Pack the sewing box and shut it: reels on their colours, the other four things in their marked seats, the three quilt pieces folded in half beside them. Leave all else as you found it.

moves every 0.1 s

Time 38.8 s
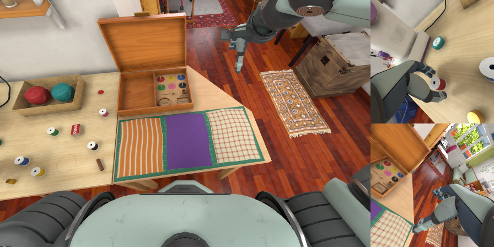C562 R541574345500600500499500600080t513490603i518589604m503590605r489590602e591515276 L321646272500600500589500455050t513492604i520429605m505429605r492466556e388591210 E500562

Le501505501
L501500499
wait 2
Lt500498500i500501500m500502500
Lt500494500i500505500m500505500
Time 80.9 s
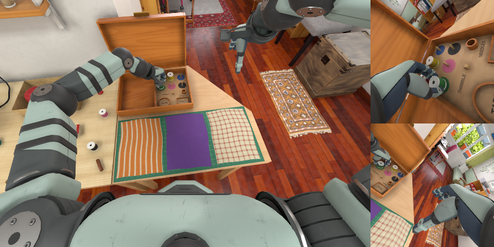C562 R541574345500600500499500600080t513490603i518589604m503590605r489590602e590514275 L473641382500600500463500407024t512480605i520444605m505443605r492464547e423578306 E500562

hold
hold
hold
Lt500494499i499503499m500503499
Lt500499500i500501500m500501500
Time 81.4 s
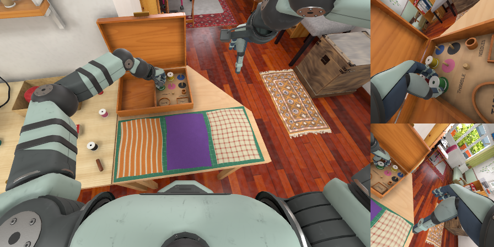C562 R541574345500600500499500600080t513490603i518589604m503590605r489590602e590514275 L473642382500600500463500407024t512481605i520444605m505443605r492464547e423578306 E500562

Lt500501500i500499500m500499500
hold
Lt500501500i500499500m500499500
Li500498500m500498500
Lt500505500i500495500m500495500
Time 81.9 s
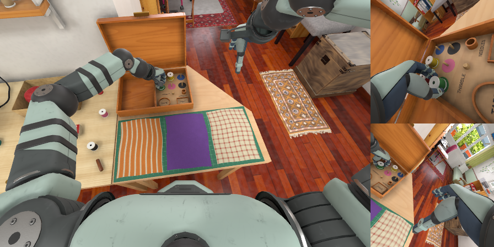C562 R541574345500600500499500600080t513490603i518589604m503590605r489590602e590514275 L473642382500600500463500407028t512483605i520442605m505441606r492464547e423578306 E500562

Li500493500m500494500r500501504
Lt500503500
Lr500501504
Lr500501504
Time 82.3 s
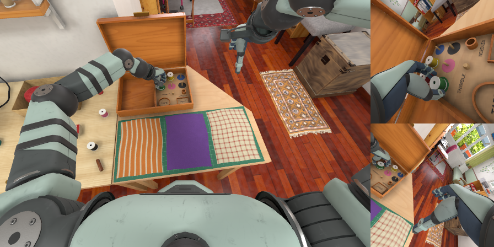C562 R541574345500600500499500600080t513490603i518589604m503590605r489590602e590514275 L473642382500600500463500407038t512486605i520436606m505436606r492465550e423578306 E500562

Lr500501504
hold
Lr500500502
Lr500500501
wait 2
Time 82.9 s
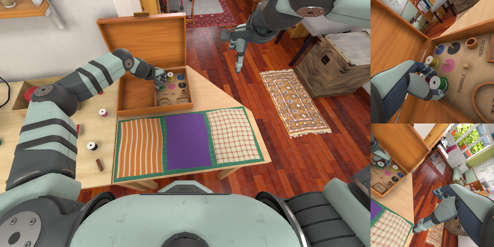C562 R541574345500600500499500600080t513490603i518589604m503590605r489590602e590514275 L473642382500600500463500407038t512487605i520436606m505435606r492466555e423578306 E500562

L500495498
L499491497
L499485498
L500482499
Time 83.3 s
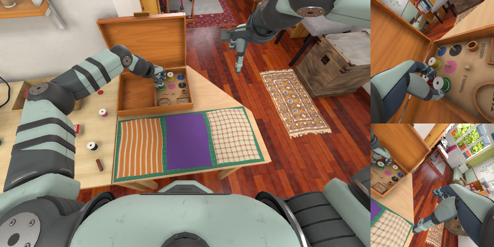C562 R541574345500600500499500600080t513490603i518589604m503590605r489590602e591514275 L473637382500600500463500407038t512487605i520436606m505435606r492466555e422576306 E500562

L500482499
L500483499
L500487499
L501490499
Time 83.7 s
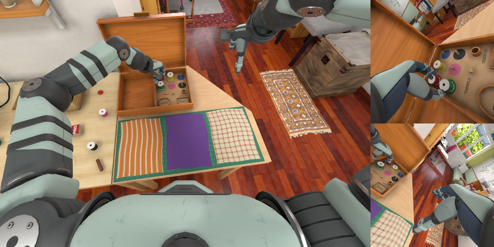C562 R541574345500600500499500600080t513490603i518589604m503590605r489590602e590514276 L473631382500600500463500407038t512487605i520436606m505435606r492466555e422573306 E500562

L501494499
hold
hold
L492498494500498500500i500499500m500499500
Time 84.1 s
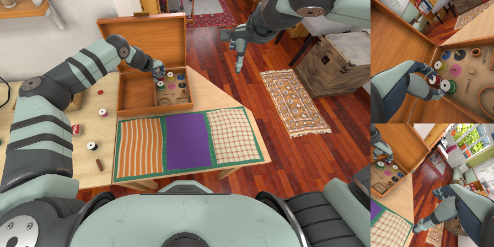C562 R541574345500600500499500600080t513490603i518589604m503590605r489590602e590514275 L473630381500600500463500407038t512487605i520436606m505435606r492466555e422572306 E500562

L484495489500496500500t501504500i500496500m500496500
L474492484500494500500t501505500i500494500m500494500e477502488
L467491480500492500500
L463491477500491500500
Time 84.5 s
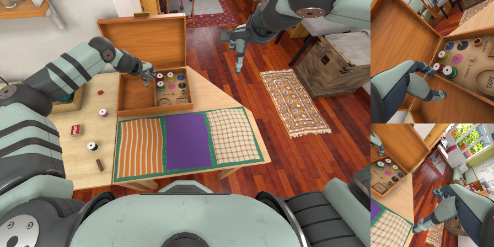C562 R541575345500600500499500600080t513490603i518589604m503590605r489590602e591514276 L461628374500600500473500404048t513491605i520430606m505430606r492466555e412572301 E500562

L462491477500491500500
L462493476500490500500
L462496476500489500500
L462498476499488501500
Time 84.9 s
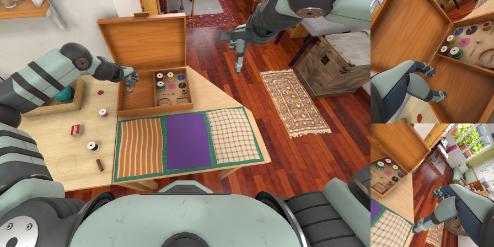C562 R541575345500600500499500600080t513490603i518589604m503590605r489590602e591514276 L444626364500600501488501401049t513491605i520430606m505429606r492466555e399571290 E500562

L462500476499486501500e480502478
L462502475500486500500e479503475
L462503475500486500500e482504473
L462503475500486500500e482501474
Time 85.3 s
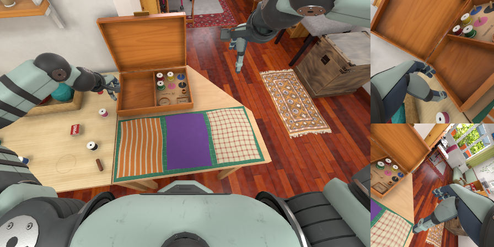C562 R541574345500600500499500600080t513490603i518589604m503590605r489590602e591514276 L428626354500600500510500400049t513491605i520430606m505429606r492466555e390571279 E500562

L462502475500486500500e485500472
L464503476499486500500
L467505479499487501500
L476512484500491501500
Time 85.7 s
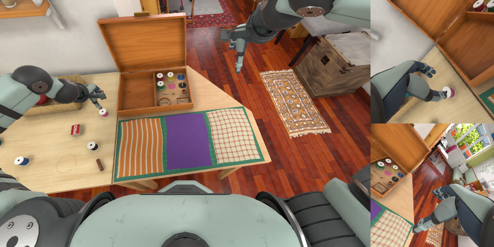C562 R541574345500600500499500600080t513490603i518589604m503590605r489590602e591514276 L412629344500600500529500404049t513491605i520430606m505429606r492466555e384571268 E500562

L485519489500496500500
L493519494
L498516498
L501509500
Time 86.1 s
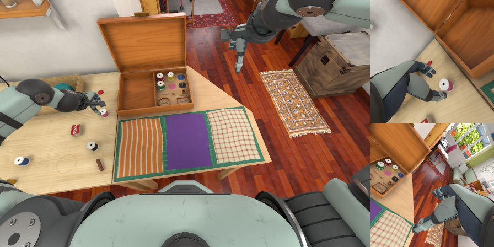C562 R541574345500600500499500600080t513490603i518589604m503590605r489590602e591514276 L409637343500600500531500405049t513491605i520430606m505429606r492466555e383573263 E500562

hold
hold
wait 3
L502498499
hold
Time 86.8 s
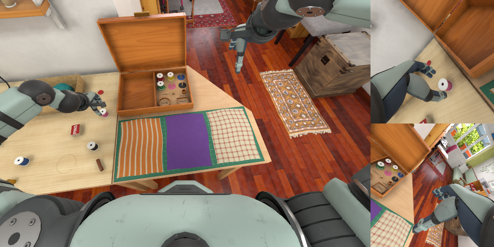C562 R541574345500600500499500600080t513490603i518589604m503590605r489590602e591514276 L410637343500600500531500405049t513491605i520430606m505429606r492466555e383573264 E500562

hold
hold
L500508500500499500500
L500518501
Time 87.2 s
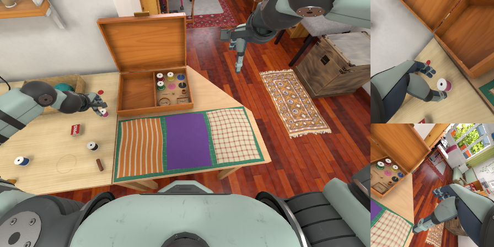C562 R541574345500600500499500600080t513490603i518589604m503590605r489590602e591514276 L410639343500600500532500405049t513491605i520430606m505429606r492466555e383573264 E500562

L500522501
L500520500
L500511499
hold
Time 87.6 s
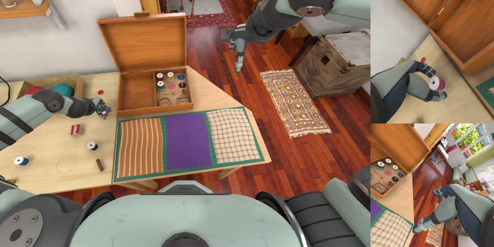C562 R541574345500600500499500600080t513490603i518589604m503590605r489590602e591514276 L409646343500600500532500405049t513491605i520430606m505429606r492466555e383576265 E500562

hold
L501499499
Lt500499500i500501500m500502500
Lt500496500i500505500m500505500
Lm500505500
Li500505500m500506500
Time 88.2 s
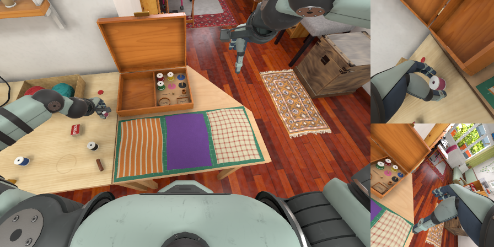C562 R541574345500600500499500600080t513490603i518589604m503590605r489590602e591514276 L409646343500600500532500405043t513489605i520433606m505433606r492466555e383576264 E500562

Lt500496500i500505500m500506500
Li500506500m500506500
Lt499496500i500506500m500506500
Lt499495500i500506500m500506500
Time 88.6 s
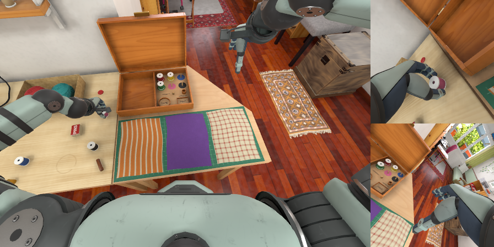C562 R541574345500600500499500600080t513490603i518589604m503590605r489590602e591514276 L409646343500600500532500405032t513485605i520440606m505440606r492466555e383576264 E500562

Lt500494500i500506500m500506500
Lt500494500i500506500m500506500
Lt500499499i500506500m500501499
Lt500494498i499502499m500503498
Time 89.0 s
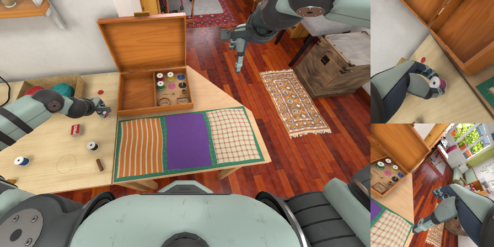C562 R541574345500600500499500600080t513490603i518589604m503590605r489590602e591514276 L409646343500600500532500405025t512483605i521446606m505444606r492466555e383576264 E500562

Lt501488497i499503498m500505497r500500499
Lt502482496i499505498m500507497r500500497
Lt501486497m500506498
Li499505499
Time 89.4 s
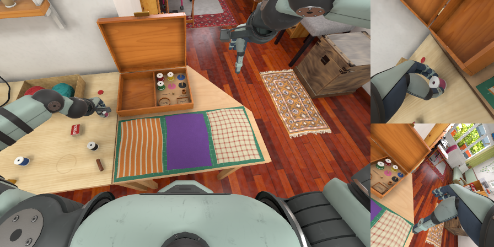C562 R541574345500600500499500600080t513490603i518589604m503590605r489590602e591514276 L409646343500600500532500405023t513481604i520445605m505444605r492466553e383576264 E500562

Lt501488498m500507498r500500498
Lr500500498
hold
L501497499r500500498
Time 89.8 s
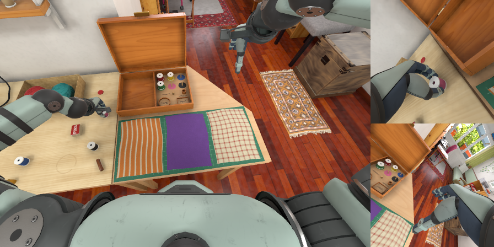C562 R541574345500600500499500600080t513490603i518589604m503590605r489590602e591514276 L409646343500600500532500405024t513481605i520445605m505444606r492466551e383576264 E500562

L501490500
L501480500
L504468501r500499498
L508462503
